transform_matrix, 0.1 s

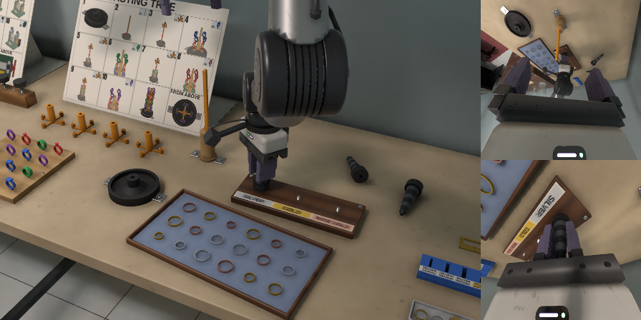R 132 -191 63, 0 0 -100, 68 74 0, 20. L 279 14 319, -20 -18 -96, 67 -74 0, 94. Base. Camera -669 -430 670, 77 27 -57, 34 -94 0
right matrix: -0.735 0.678 0.001 0.132 0.678 0.735 0.001 -0.191 0.000 0.002 -1.000 0.063; gripper: 0.020
left matrix: 0.713 0.672 -0.199 0.279 0.648 -0.740 -0.180 0.014 -0.268 -0.001 -0.963 0.319; gripper: 0.094
base: 0.000 0.000 0.000

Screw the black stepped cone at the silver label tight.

right matrix: -0.741 0.671 0.001 0.131 0.671 0.741 0.001 -0.191 0.000 0.001 -1.000 0.063; gripper: 0.031
left matrix: 0.713 0.672 -0.199 0.279 0.648 -0.740 -0.180 0.013 -0.269 -0.001 -0.963 0.319
